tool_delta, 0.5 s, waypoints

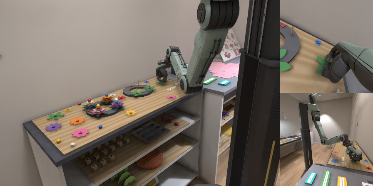R 128 489 1441, 0 100 0, -41 0 91, 1, tips 22 40 129, 25 69 131, 8 52 77, -13 50 70. Base. Camera 514, -2 37 93, 100 6 0

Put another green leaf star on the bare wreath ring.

R585511446500500510499t500506498i501495498m500501499r500501497 B500500500
